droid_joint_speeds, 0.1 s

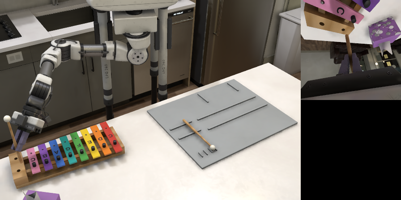R joints 91 98 -87 88 -113 50 -140, 771 -502 171, 65 -42 -63, 54 84 -1, 10. Torso joints 640. Base. Camera 1741 -162 1041, -80 12 -59, 15 99 0

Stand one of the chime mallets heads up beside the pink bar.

[-0.03, -0.10, -0.11, -0.04, -0.31, -0.11, 0.20, 1.00, 0.000, 0.000, 0.000, 0.00]
